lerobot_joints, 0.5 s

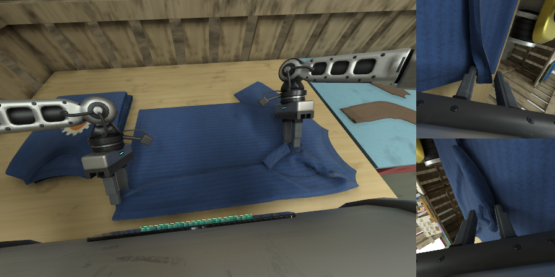R joints 92 51 -117 92 -60 103 -53, 309 -290 837, -74 0 -67, 67 0 -74, 32. L joints 85 55 -110 121 -64 91 -28, 203 209 836, -71 0 -71, -71 0 71, 32. Torso joints 351. Base. Head -6 57. Camera 109 -7 1210, 54 -5 -84, -10 -99 0
{"right_j1.pos": 91.6, "right_j2.pos": 51.0, "right_j3.pos": -116.7, "right_j4.pos": 91.6, "right_j5.pos": -60.3, "right_j6.pos": 102.9, "right_j7.pos": -53.5, "right_grip.pos": 29, "left_j1.pos": 85.0, "left_j2.pos": 54.9, "left_j3.pos": -109.8, "left_j4.pos": 120.8, "left_j5.pos": -63.9, "left_j6.pos": 90.7, "left_j7.pos": -27.7, "left_grip.pos": 29, "t1.pos": 350.8, "forward.pos": 0.0, "left.pos": 0.0, "turn_left.pos": 0.0, "pan.pos": -5.7, "tilt.pos": 57.3}

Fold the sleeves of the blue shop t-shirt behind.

{"right_j1.pos": 91.3, "right_j2.pos": 49.3, "right_j3.pos": -116.2, "right_j4.pos": 88.4, "right_j5.pos": -60.0, "right_j6.pos": 103.9, "right_j7.pos": -54.8, "right_grip.pos": 29, "left_j1.pos": 85.2, "left_j2.pos": 53.9, "left_j3.pos": -109.1, "left_j4.pos": 118.1, "left_j5.pos": -63.0, "left_j6.pos": 92.0, "left_j7.pos": -29.0, "left_grip.pos": 29, "t1.pos": 350.8, "forward.pos": -0.1, "left.pos": 0.0, "turn_left.pos": 0.0, "pan.pos": -5.7, "tilt.pos": 57.2}
